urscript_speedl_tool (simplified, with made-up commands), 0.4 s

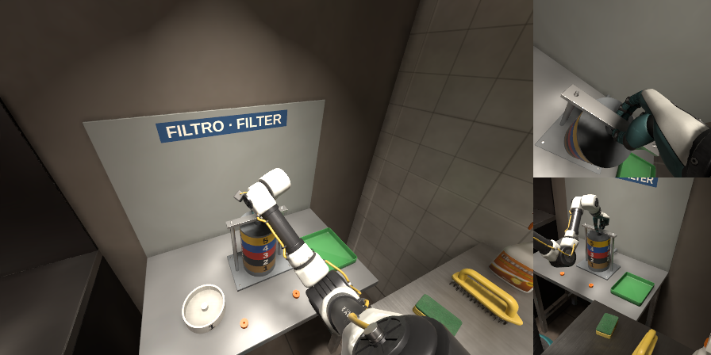R -33 507 566, 0 100 0, -41 0 91, 22, tips 15 28 124, 23 65 125, 6 65 125, -10 40 62, -21 39 56. Base. Camera 790, 0 52 85, 100 0 0

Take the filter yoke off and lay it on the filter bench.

speedl(in_tool([0.000, 0.000, -0.051, 0.00, 0.00, 0.00]), a=5)
rq_move(234)
set_thumb([0.000, 0.000, 0.000])
set_index([0.000, -0.004, -0.001])
set_middle([0.001, -0.003, -0.001])
set_ring([0.000, 0.000, -0.006])
set_little([-0.001, 0.002, -0.006])
set_base([0.000, 0.000, 0.000])
